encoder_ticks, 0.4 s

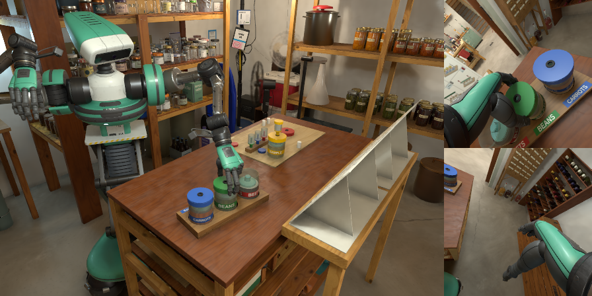R joints 99 64 -47 128 -93 109 -122, 373 -211 359, 0 0 -100, 100 0 0, 96, tips 15 -12 123, 21 106 124, 4 106 125, -13 107 122, -28 104 102. L joints -55 130 40 80 91 -38 39, 629 360 111, 0 -1 -100, -99 -13 1, 78, tips 14 -1 124, 24 -94 125, 6 -93 125, -10 -41 57, -22 -42 51. Torso joints 285. Base. Camera 1440 75 686, -85 28 -45, 31 95 0
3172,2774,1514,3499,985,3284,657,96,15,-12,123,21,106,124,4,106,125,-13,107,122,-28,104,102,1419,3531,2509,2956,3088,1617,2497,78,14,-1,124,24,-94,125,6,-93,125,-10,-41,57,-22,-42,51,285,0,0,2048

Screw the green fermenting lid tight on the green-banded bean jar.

3172,2768,1510,3492,979,3285,655,96,15,-12,123,21,106,124,4,106,125,-13,107,122,-28,104,102,1289,3536,2618,2742,3612,1532,1591,63,19,-54,114,22,-64,123,6,-66,121,-11,-42,56,-22,-42,51,284,0,0,2048
